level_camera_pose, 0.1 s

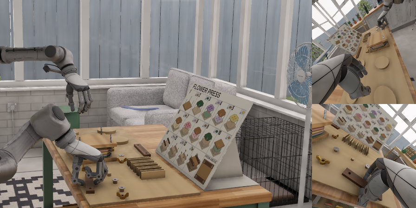R -182 514 1389, 3 100 1, 99 -3 16, 15, tips 16 27 122, 18 69 124, 7 47 80, -11 43 71. L -312 405 1959, 0 100 0, -78 0 63, 34, tips 14 -26 134, 25 -75 135, 6 -76 135, -11 -76 131. Base. Camera 526, 1 19 98, 100 -3 0
R454628597503600501599497516015t500500500i500500500m500500500r500500500 L422601740500600500422500563034t500500500i500500500m500500500r500500500 B500500500

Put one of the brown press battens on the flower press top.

R455627597504600501599496516008t501505500i501495500 Li500499500m500500501
